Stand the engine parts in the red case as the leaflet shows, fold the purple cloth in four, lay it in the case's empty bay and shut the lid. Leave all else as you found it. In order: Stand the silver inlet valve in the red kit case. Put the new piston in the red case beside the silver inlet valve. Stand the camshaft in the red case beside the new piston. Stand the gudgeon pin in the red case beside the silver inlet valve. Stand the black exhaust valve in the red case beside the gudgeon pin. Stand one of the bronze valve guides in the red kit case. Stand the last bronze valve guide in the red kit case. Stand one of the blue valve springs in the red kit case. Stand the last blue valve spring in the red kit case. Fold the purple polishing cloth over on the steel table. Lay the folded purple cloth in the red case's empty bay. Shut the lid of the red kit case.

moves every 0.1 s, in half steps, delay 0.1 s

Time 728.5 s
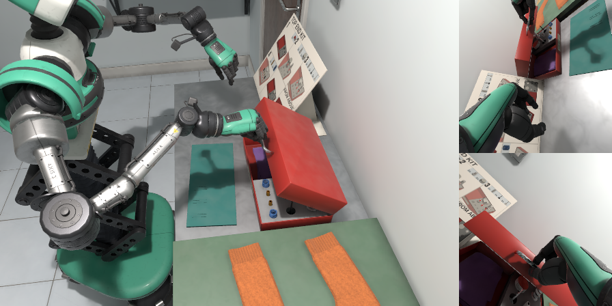C545 R513664430556583506580445523000t515541625i517552625m506545563r490543556l478542551e416642354 L491668513519597518434499575018t515476625i515430625m506457574r490460566l479461560e411644583

R452580497499498506500e471496487
R464570496499498506500e479500492
R476558497e488506497
R484546498498500504500e494508501
R488536499e496508502
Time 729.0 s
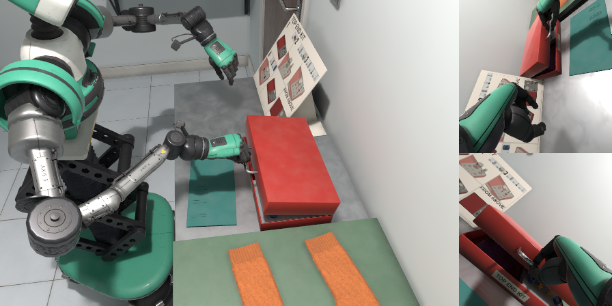C545 R503683429552585505582449524000t515541625i517552625m506545563r490543556l478542551e409643351 L490668513519597518434499575018t515476625i515430625m506457574r490460566l479461560e411644583

R492524499500500502500
R494520499
R496512500
R498508500
R498504500
